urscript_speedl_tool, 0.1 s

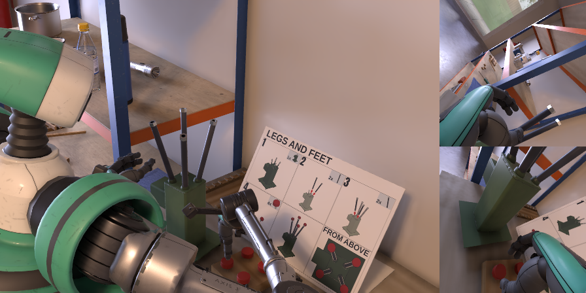R 28 804 971, 1 100 1, -6 0 100, 44, tips 15 17 124, 24 76 125, 6 76 125, -10 40 67, -21 39 60. L -168 603 1025, 61 -12 79, 76 -20 -62, 30, tips 15 -25 124, 24 -69 125, 6 -70 125, -10 -40 66, -22 -39 59. Base. Camera 897, 1 48 88, 100 -1 0

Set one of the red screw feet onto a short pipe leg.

speedl(in_tool([0.000, 0.000, 0.000, 0.00, 0.00, 0.00]), a=5) # right
rq_move(137) # right
set_thumb([0.000, 0.000, 0.000]) # right
set_index([0.000, 0.000, 0.000]) # right
set_middle([0.000, 0.000, 0.000]) # right
set_ring([0.000, 0.000, 0.000]) # right
set_little([0.000, 0.000, 0.000]) # right
speedl(in_tool([0.032, 0.005, 0.000, 0.00, 0.00, 0.00]), a=5) # left
rq_move(176) # left
set_thumb([0.000, 0.000, 0.000]) # left
set_index([0.000, 0.000, 0.000]) # left
set_middle([0.000, 0.000, 0.000]) # left
set_ring([0.000, 0.000, 0.000]) # left
set_little([0.000, 0.000, 0.000]) # left
set_base([0.000, 0.000, 0.00])
